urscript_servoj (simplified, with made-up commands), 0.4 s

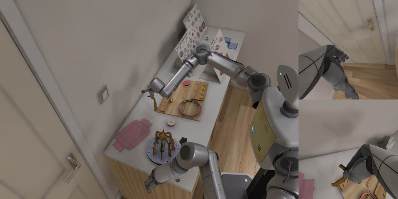R joints 71 67 -85 101 56 -92 130, 678 -434 212, 2 0 -100, 26 -97 1, 0, tips 17 43 133, 18 57 135, 7 48 68, -12 47 60. L joints 70 72 -50 137 65 -101 92, 569 249 414, 0 0 -100, -96 -29 0, 104, tips 9 10 133, 25 -112 135, 6 -113 135, -11 -113 131. Torso joints 801. Base. Camera 531 625 1310, 11 -68 -73, -99 -8 -7
right: servoj([1.2397, 1.1669, -1.4834, 1.7676, 0.9822, -1.6018, 2.2688])
right: rq_move(255)
right: set_thumb([0.017, 0.043, 0.133])
right: set_index([0.018, 0.057, 0.135])
right: set_middle([0.007, 0.048, 0.068])
right: set_ring([-0.012, 0.047, 0.060])
left: servoj([1.2290, 1.2556, -0.8739, 2.3890, 1.1398, -1.7556, 1.6099])
left: rq_move(0)
left: set_thumb([0.009, 0.010, 0.133])
left: set_index([0.025, -0.112, 0.135])
left: set_middle([0.006, -0.113, 0.135])
left: set_ring([-0.011, -0.113, 0.131])
set_torso([0.801])
set_base([0.000, 0.000, 0.0000])

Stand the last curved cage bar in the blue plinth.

right: servoj([1.2471, 1.1751, -1.5121, 1.7911, 0.8728, -1.4243, 2.0712])
right: set_thumb([0.019, 0.068, 0.123])
right: set_index([0.023, 0.031, 0.122])
right: set_middle([0.007, 0.048, 0.069])
right: set_ring([-0.011, 0.046, 0.060])
left: servoj([1.2243, 1.2550, -0.8764, 2.3909, 1.1339, -1.7535, 1.6116])
set_torso([0.803])
